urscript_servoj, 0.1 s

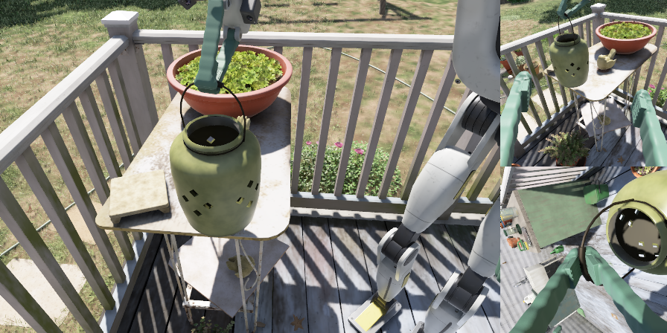R joints 48 62 -25 125 -58 -23 1, 571 -298 1159, 68 42 -60, -51 -32 -80, 0. L joints 66 50 -57 97 -45 37 -148, 517 122 1155, -2 -97 -24, -97 8 -24, 124. Torso joints 556. Camera 819 101 1386, -48 -59 -64, -77 64 -2
servoj([0.8355, 1.0743, -0.4329, 2.1741, -1.0064, -0.4041, 0.0144]) # right
rq_move(255) # right
servoj([1.1586, 0.8755, -0.9875, 1.6943, -0.7787, 0.6397, -2.5755]) # left
rq_move(0) # left
set_torso([0.556])

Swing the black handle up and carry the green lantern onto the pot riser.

servoj([0.8412, 1.1221, -0.4123, 2.0995, -1.0180, -0.3712, 0.0096]) # right
servoj([1.1566, 0.8773, -0.9874, 1.6959, -0.7779, 0.6401, -2.5760]) # left
